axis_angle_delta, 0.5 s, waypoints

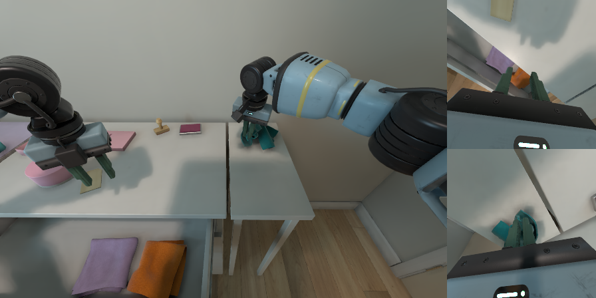R 681 -86 902, 17 1 -99, 39 92 8, 8. L 460 287 943, 0 1 -100, 47 -88 -1, 37. Base. Head 0 42. Camera 221 0 1243, 74 0 -67, 0 -100 0

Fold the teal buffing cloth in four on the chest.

right position: -2.4 2.2 3.2; rotation: 0.10 0.18 -0.98 10.5; gripper: 0.5
left position: 0.5 1.2 0.1; rotation: 0.00 -0.03 1.00 16.9
base: 0.0 0.0 0.0
